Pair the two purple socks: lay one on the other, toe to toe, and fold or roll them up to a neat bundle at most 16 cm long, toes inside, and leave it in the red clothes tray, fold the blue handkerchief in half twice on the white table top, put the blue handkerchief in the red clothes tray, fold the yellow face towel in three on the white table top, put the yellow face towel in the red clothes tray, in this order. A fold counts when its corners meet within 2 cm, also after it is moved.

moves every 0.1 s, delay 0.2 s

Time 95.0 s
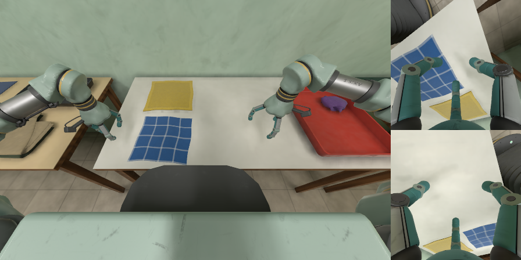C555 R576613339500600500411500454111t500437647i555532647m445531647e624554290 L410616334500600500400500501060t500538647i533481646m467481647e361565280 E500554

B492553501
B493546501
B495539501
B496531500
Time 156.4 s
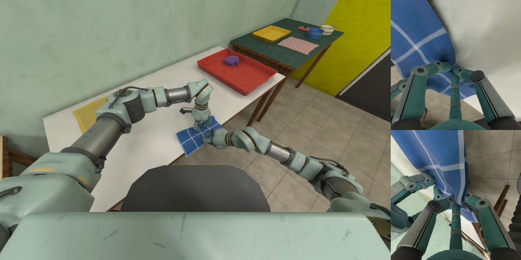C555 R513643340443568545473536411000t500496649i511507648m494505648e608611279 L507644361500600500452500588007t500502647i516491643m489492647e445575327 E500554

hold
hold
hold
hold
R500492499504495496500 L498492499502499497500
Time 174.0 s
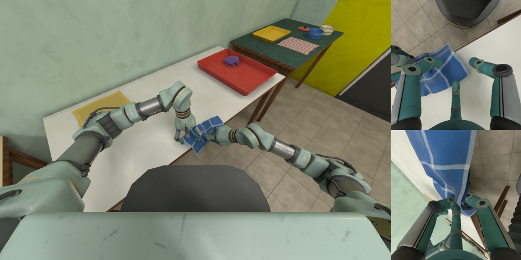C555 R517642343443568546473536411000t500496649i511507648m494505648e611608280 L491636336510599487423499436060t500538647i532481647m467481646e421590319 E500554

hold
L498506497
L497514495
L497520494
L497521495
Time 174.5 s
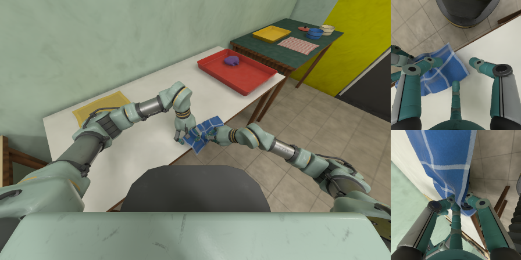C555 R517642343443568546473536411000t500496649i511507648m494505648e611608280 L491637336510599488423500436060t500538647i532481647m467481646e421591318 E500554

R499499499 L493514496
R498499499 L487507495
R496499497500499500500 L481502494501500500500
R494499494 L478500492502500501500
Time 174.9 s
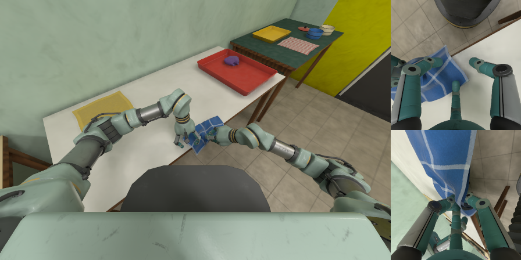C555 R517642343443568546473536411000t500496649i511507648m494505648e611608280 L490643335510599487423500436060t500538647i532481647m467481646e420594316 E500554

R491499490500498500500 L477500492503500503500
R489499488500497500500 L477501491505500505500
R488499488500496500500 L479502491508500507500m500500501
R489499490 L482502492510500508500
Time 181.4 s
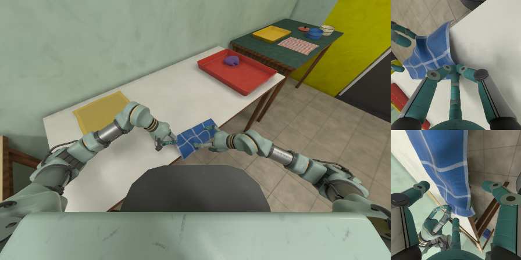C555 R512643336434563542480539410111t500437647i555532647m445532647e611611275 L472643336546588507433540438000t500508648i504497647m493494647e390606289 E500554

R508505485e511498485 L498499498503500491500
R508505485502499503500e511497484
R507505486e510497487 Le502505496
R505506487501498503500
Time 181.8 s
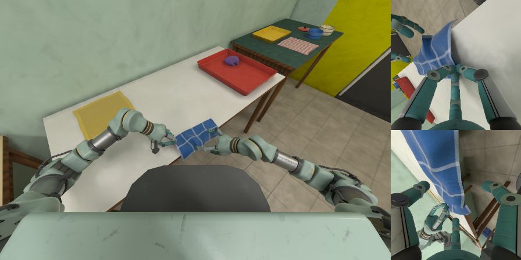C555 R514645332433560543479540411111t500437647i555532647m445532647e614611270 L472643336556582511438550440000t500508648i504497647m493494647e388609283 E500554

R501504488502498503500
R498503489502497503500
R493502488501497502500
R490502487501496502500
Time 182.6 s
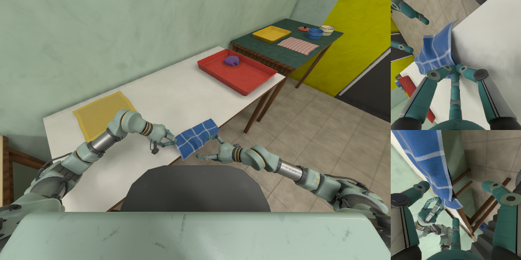C555 R513648324427555540482542411111t500437647i555532647m445532647e616612264 L472643336558581511439551440000t500508648i504497647m493494647e389610282 E500554

R487500489501495502500
R487499491501495502500
R487498494501496501500
R487498496501496501500
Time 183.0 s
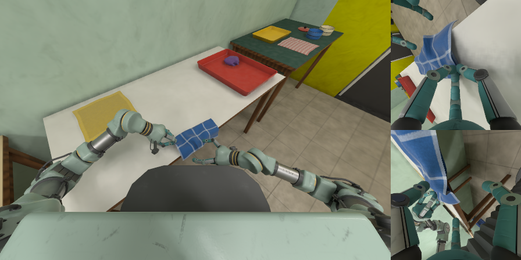C555 R508648320423553536487542410111t500437647i555532647m445532647e614614264 L472643336558581511439551440000t500508648i504497647m493494647e389610282 E500554

R487499498501496501500
R486499499501496502500
R486498500500496502500e492500514
R486498501500497501500e492500515
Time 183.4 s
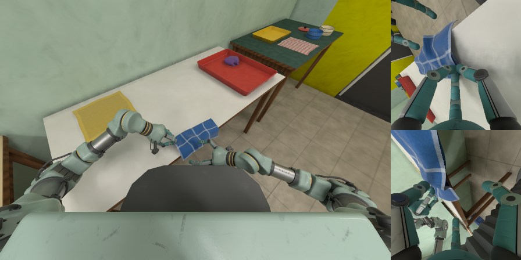C555 R504648319421552534490543410111t500437647i555532647m445532647e612615266 L472643336558581511439551440000t500508648i504497647m493494647e389610282 E500554

R490498501e494499512
R495499500500499500500e496500507
hold
hold
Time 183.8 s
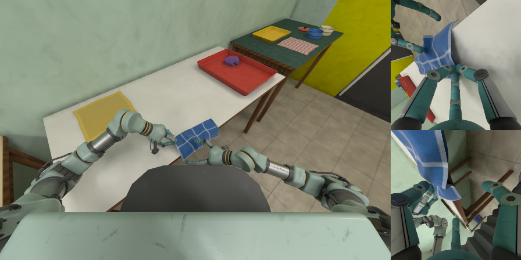C555 R499648319419550531493543410111t500437647i555532647m445532647e610615270 L472643336558581511439551440000t500508648i504497647m493494647e389610282 E500554

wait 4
L501499499
hold
hold
R491499501 L500499499500500498500
R482499503 L498499499500500496500
R471500505 L497499498500500495500
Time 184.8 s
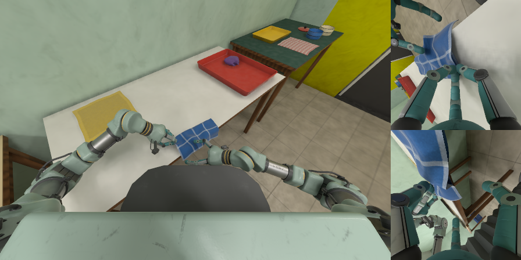C555 R499648319419550530493543410111t500437647i555532647m445532647e610615270 L472643336558581511439551440000t500508648i504497647m493494647e389610282 E500554

R467500507 L496499498500500494500
R467500508
R470499510
R474499510
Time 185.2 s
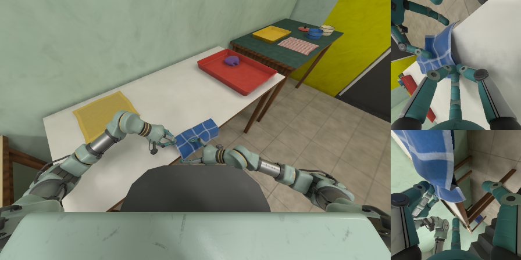C555 R491648321419550530493543410111t500437647i555532647m445532647e600621274 L472642336562578511442555440000t500508648i504498647m493494647e388611279 E500554

R478499510
R486499506 L500499499
hold
R498498500
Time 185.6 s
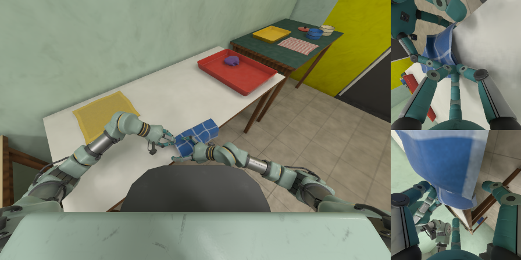C555 R483648325419550530493543410111t500437647i555532647m445532647e594623277 L472642336563577510443555440000t500508648i504498647m493494647e388611279 E500554

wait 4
R501499499
R502499499
hold
hold
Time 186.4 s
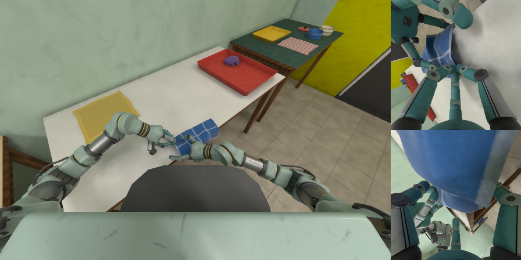C555 R481648326419550530493543410111t500437647i555532647m445532647e592624278 L471643335563577510443555440000t500508648i504498647m493494647e388611279 E500554

hold
R501497499t500507500i497498500m503498500
R501496498500500498500t500514500i490494500m510494500e502495507
R503493497i490494500m510494500e503494507
R505492494499500497500t500507500i490494500m510494500e504494507
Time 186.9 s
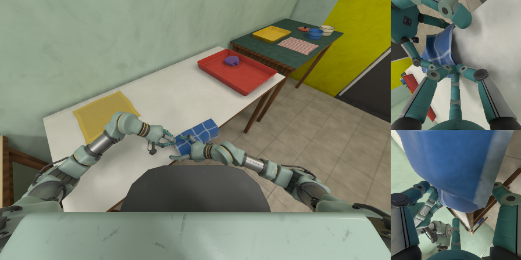C555 R481648325419550530493543410106t500440647i553531647m446531647e593623278 L471643335563577510443555440000t500508648i504498647m493494647e388611279 E500554

R507490492499500497500i490494500m510494500e506495503
R508488491499500497500t500502500i491495500m510494500
R507486492499500497500t500504500i496498500m504498500
R505485494499500497500t500504500i496498500m504498500
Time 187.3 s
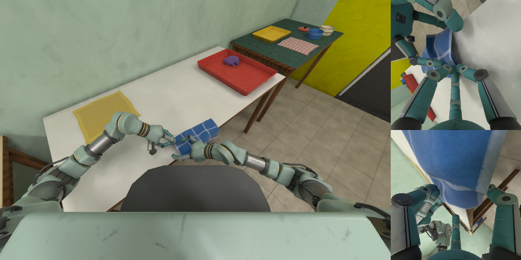C555 R483646324421553530494543410083t500450647i542524647m457525647e594622279 L471643335563577510443555440000t500508648i504498647m493494647e388611279 E500554

R504485496499500497500t500505500
R503485497499500497500t500505500
R503486498499500497500t500501500i498499500m502499500
R502487498499499497500t500505499i493496499m507496499
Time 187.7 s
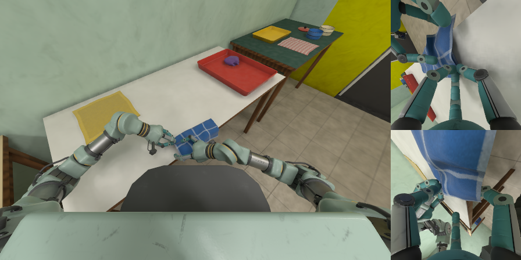C555 R485642322423556529496541409070t500455647i536521647m464521647e595620282 L471643336563577510443555440000t500508648i504498647m493494647e388611279 E500554

R501489499499499497500t500502500i500500499m500499500
R500491499i501501500m499501500
R500494499499500498500
Rm498501500
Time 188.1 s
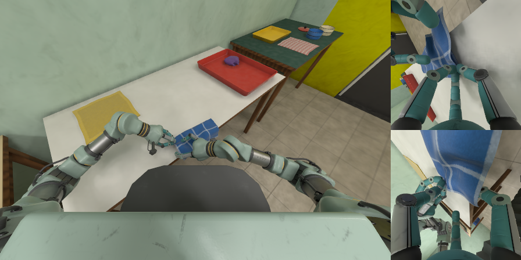C555 R485638322424559528497541409062t500459646i533519646m467519646e595618284 L471643335563577510443555440000t500508648i504498647m493494647e388611279 E500554

hold
hold
hold
Rt500505500i496497500m504498500
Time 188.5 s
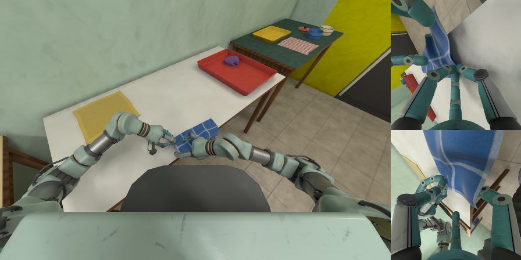C555 R485637322426561528498540408066t500459647i535521647m464520647e595617286 L471643335563577510443555440000t500508648i504498647m493494647e388611279 E500554

R501500498
R501501497t500505500i496497500m504498500
R502502497t500505500i496497500m504498500
R502503498500500499500t500505500i496498500m504498500
R503503498t500505500i495498500m504498500
R503503499t500505500i495498500m504498500
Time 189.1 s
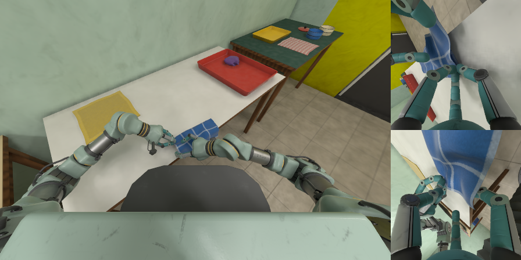C555 R486638321425561528498540408054t500466647i530517647m469518647e595617285 L471643335563577510443555440000t500508648i504498647m493494647e388611279 E500554

R503503498t500505500i496498500m504498500
R503503498500500499500t500505500i496497500m504497500
R503503498t500505500i496497500m504497500
R503503498t500505500i496497500m504497500
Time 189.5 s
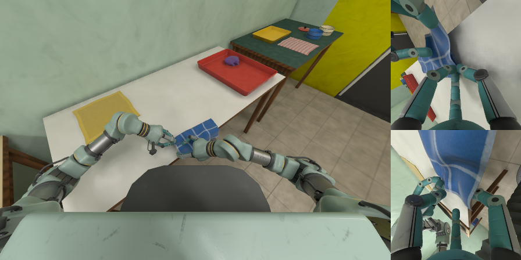C555 R486639321426561528498540408044t500471647i526515647m473516647e596617285 L471643335563577510443555440000t500508648i504498647m493494647e388611279 E500554

R503503499t500505500i496498500m504498500
R503503498499500499500t500505500i495498500m504498500
R504503498t500505500i495498500m504498500
R504503498t500505500i496497500m504498500
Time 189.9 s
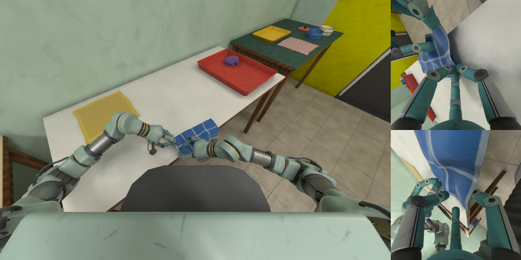C555 R487641321427562528499540408033t500477647i521512647m478513647e596617284 L471643335563577510443555440000t500508648i504498647m493494647e388611279 E500554

R504503498t500505500i496497500m504498500
R503503498t500505500i496497500m504498500
R503503498500500499500t500505500i495497500m504498500
Rt500505500i495497500m504497500
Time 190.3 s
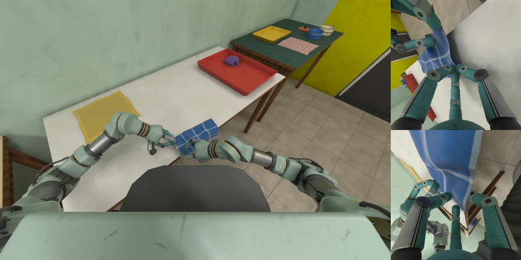C555 R488642320427563527499539408022t500483647i516509647m482510647e597617283 L471643335563577510443555440000t500508648i504498647m493494647e388611279 E500554

R502501499t500505500i495497500m504497500
Rt500505500i495497500m504497500
R501500499500500499500t500505500i495497500m505498500
R501500499t500505500i495497500m505498500
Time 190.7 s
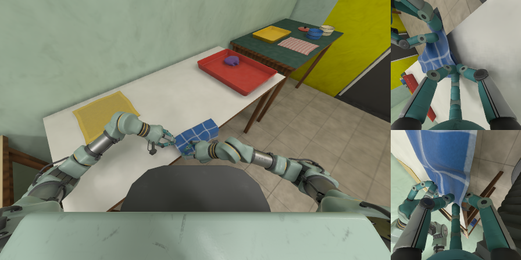C555 R489643320428564527499539408009t500490647i511506647m487507647e597617283 L471643335563577510443555440000t500508648i504498647m493494647e388611279 E500554

Rt500506499i494496499m505497499
Rt500507499i492495498m506497499
Rt500503499i496498498m507496499
Rt500503498
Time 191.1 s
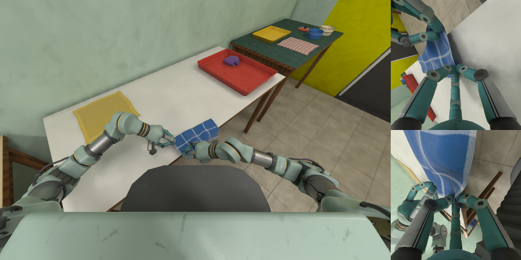C555 R489644320428564527500539408004t500493648i509506649m489506648e597617283 L471643335563577510443555440000t500508648i504498647m493494647e388611279 E500554

Rm509496498
Rt500506497i493495496m506497496
Rt500509496i488493494m510495494
Rt500512494i484490491m514493491
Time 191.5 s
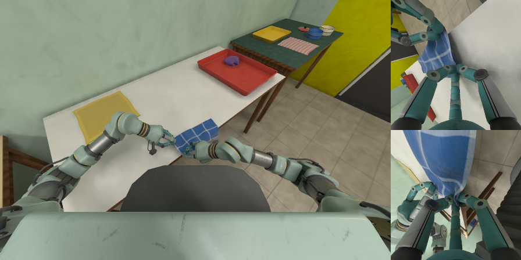C555 R489644320428564527500539408003t500493648i509506649m491505649e597617283 L471643335563577510443555440000t500508648i504498647m493494647e388611279 E500554

Rt500513494i483489490m516492491
hold
hold
Rm515491490
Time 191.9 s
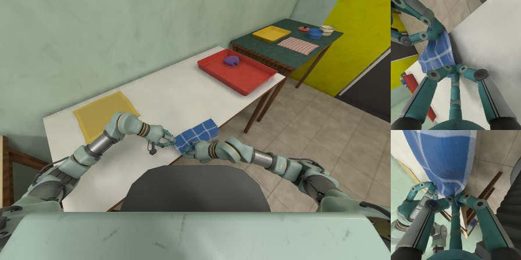C555 R489644320428564527500539408002t500494648i509507649m491505649e597617283 L471643335563577510443555440000t500508648i504498647m493494647e388611279 E500554

R501495500498502501500 L502495500500500501500
R504487502494506502500 L506485503500501502500
R509478504489512505500 L512474507500501504500
R514471508483518508500e506495500 L518465511499502506500
R518469510479523510500 L523462514499502508500
R520471512476526512500 L525464517499502509500
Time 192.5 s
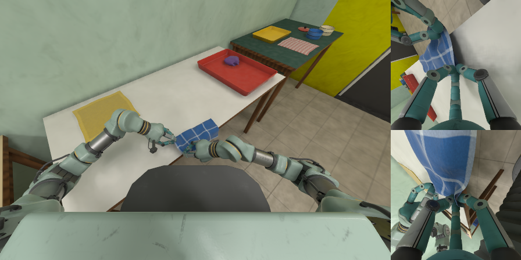C555 R491639321428564528491531405002t500494648i509507649m491505649e598617283 L474638337561578510441554440000t500508648i504498647m493495647e390609285 E500554

R520475512475527513500 L526469518499502510500
R521479512474527513500 L527474518499502510500
R521483512474527514500 L527478518499502510500
R521486513474527514500 L527482517499503510500
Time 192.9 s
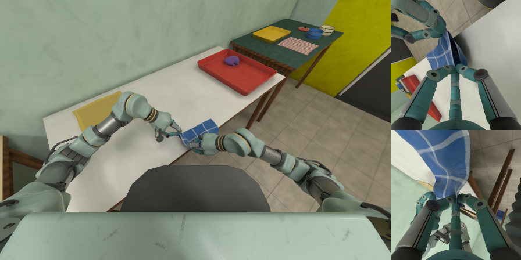C555 R496632325428562531465507406002t500494648i508507649m491505649e600617281 L480628342554583508435548441000t500508648i504497647m493494647e396603297 E500554

R521490513474528515500 L526485518499503510500
R520492513474527515500 L526489518499503510500
R521495512474527515500 L526492518499502510500
R520496512474527516500 L527495518499502510500
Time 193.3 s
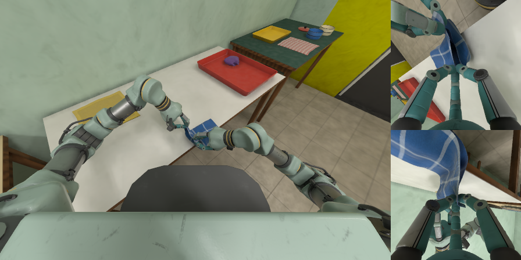C555 R504626330429560536438469428001t500494648i508507649m491505648e600621274 L490622348543590505428538442000t500508648i504497647m493494647e409593313 E500554

R521498512474527516500e495511484 L527497518499502510500
R520501513475527516500e494512484 L527500518499503510500
R521503513475526517500 L526503518499503509500
R520506513475526517500 L527506518499503509500
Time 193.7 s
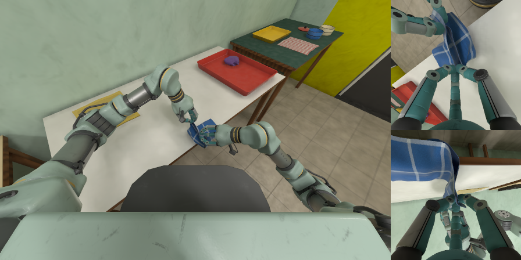C555 R511625334429558540429440462001t500494648i508507649m491505648e598624269 L498621354533594503422529444000t500508648i504497647m493494647e422585321 E500554

R521509513475526518500 L527510519499502509500
R522514513475526518500 L528515519500502509500
R523519514477525517500 L528522520500502508500
R523525514482521514500 L529529520502503507500
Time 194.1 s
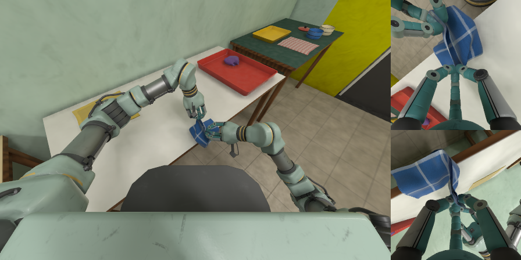C555 R517627338430557544436423497001t500494648i507507649m491505648e596628264 L506623360524597500418521446000t500508648i504497647m493494647e432581325 E500554

R521527513488515510500 L526533518502503505500
R518526510495510505500 L522532515503502504500
R513520507 L515525510
R507512503 L508514506502501501500
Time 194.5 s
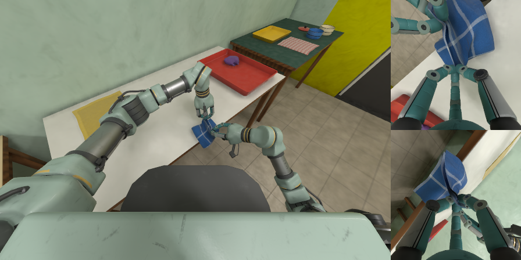C555 R525636344432554549455416531001t500494648i507507649m492505648e590633255 L516633367515599500415513449000t500508648i504497647m493494647e451580325 E500554

R502505501500501500500
L500500500
L499499499501500500500
hold
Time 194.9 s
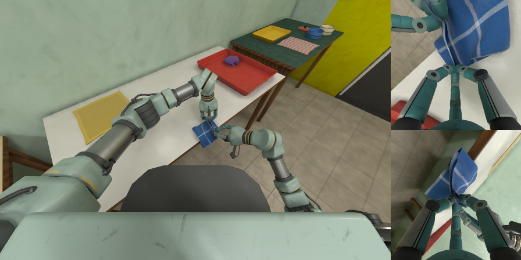C555 R528640345433554551457416532001t500494648i507507649m492505648e589634253 L519639369514599501414513450000t500508648i504497647m493494647e455581324 E500554

hold
hold
hold
R502501501 L502500502
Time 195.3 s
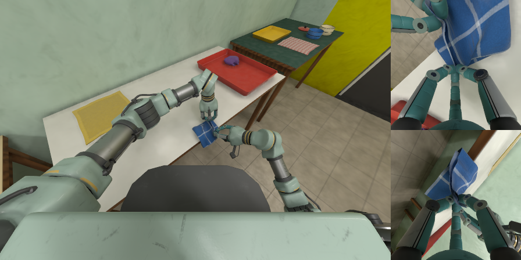C555 R528640345433554551457416533001t500494648i507507649m492505648e589634253 L519639369514599502414513450000t500508648i504497647m493494647e455581324 E500554

R505503504 L504502504501500501500
R507505506501501500500 L507504506e517494499
R508506506 L508505506501501501500e518492499
R507507506501502501500 L508505507501501501500
R507506506 L507505506
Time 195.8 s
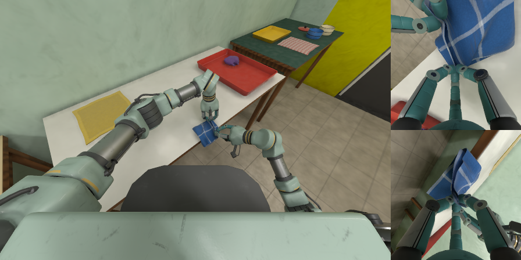C555 R529642347433554552457416532001t500494648i507507649m492505648e589634253 L521640371513599502414512450000t500508648i504497647m493494647e458581324 E500554

R504504504
L502501501501500500500
L500499500
hold
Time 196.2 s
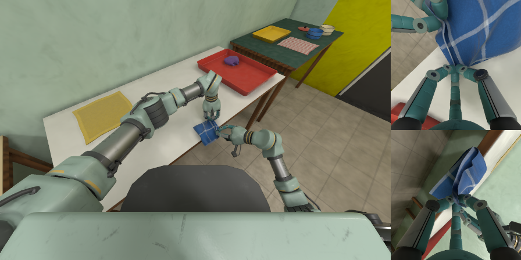C555 R532644349433553553459415533001t500494648i507507649m492505648e589634253 L523642373512599503414512451000t500508648i504497647m493494647e463579324 E500554

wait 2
R502499500 L500499500t500490494i490506493m511508493
R503499501 L501499501t500500497i501500497m501502497
R505499501 L502498501t500513498i513493499m489496499
R505499501 L502498501t500518499i518490500m484493500
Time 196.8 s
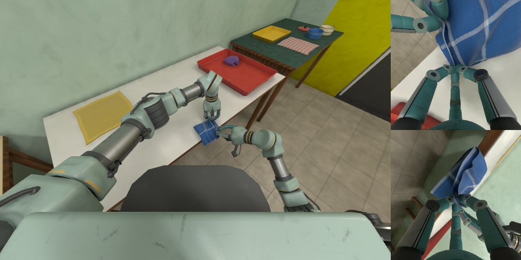C555 R532644349433553553459415533001t500494648i507507649m492505648e589634253 L524642373512599503414512451000t500508648i504497647m493494647e464579324 E500554

L502497501t500518500i519490501m485492501
L502497501t500509501i511494501
L503494501i504498500
L502492501t500499500m499499500
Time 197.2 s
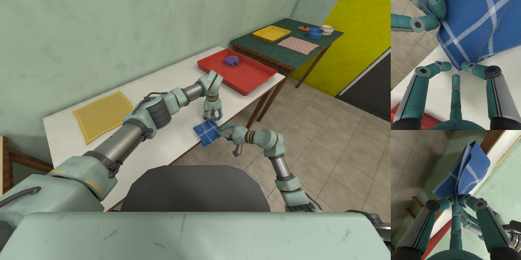C555 R533645350433553553459415533001t500494648i507507649m492505648e590633253 L524642374512599503414512451030t500524646i519489646m481489646e466579323 E500554

L501488501
L499484499500500501500
L494482495500500502500
L489483489499500504500
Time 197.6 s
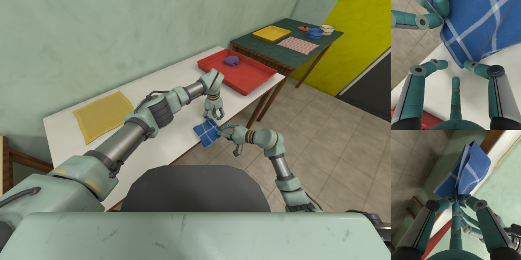C555 R534645350433553553459415533001t500494648i507507649m492505648e590633253 L526640375512599504414512451037t500527647i523487646m477487647e468576323 E500554

L483488479498500506500
L481493470498500507500
L478499465497500507500
L479502467497500507500
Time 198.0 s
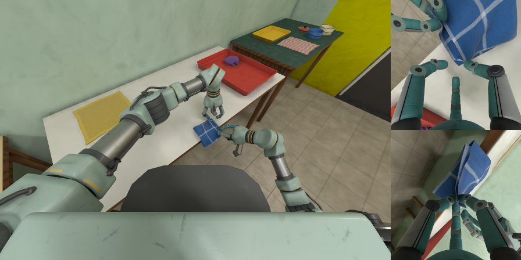C555 R534645350433553553459415533001t500494648i507507649m492505648e590633253 L522635371507600503413508451037t500526647i523487646m477487647e461575325 E500554

L484502476
L491501487
hold
hold
